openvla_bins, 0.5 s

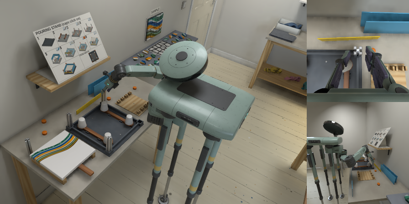R -334 -81 1847, -51 46 72, 54 -48 69, 42. Base. Camera 2085, 11 -78 -62

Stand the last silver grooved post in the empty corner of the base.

123 138 83 133 117 107 90 128 128 128
